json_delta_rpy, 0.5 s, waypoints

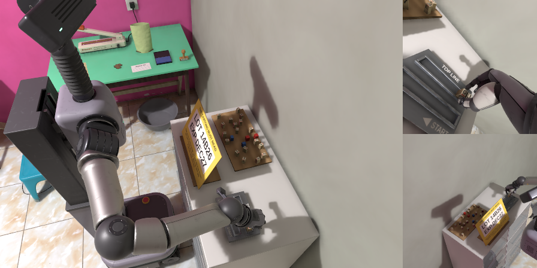R 479 -381 46, -7 4 -100, 100 -2 -8, 13, tips 13 22 105, 13 58 106, 5 37 61, -9 34 55. Base. Camera 264 -672 899, 14 63 -76, 97 -23 -2

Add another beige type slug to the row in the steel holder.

{"arm": {"position": {"x": 36.1, "y": 75.8, "z": 53.3}, "rotation": {"roll": -0.3, "pitch": 1.3, "yaw": -12.7}, "thumb": {"thumb_x": 0.0, "thumb_y": 0.3, "thumb_z": 0.0}, "index": {"index_x": -0.4, "index_y": 0.2, "index_z": -0.1}, "middle": {"middle_x": -0.2, "middle_y": 0.0, "middle_z": 0.7}, "ring": {"ring_x": 0.0, "ring_y": -0.4, "ring_z": 0.5}}, "base": {"forward": -0.2, "left": 0.0, "turn_left": 0.0}}
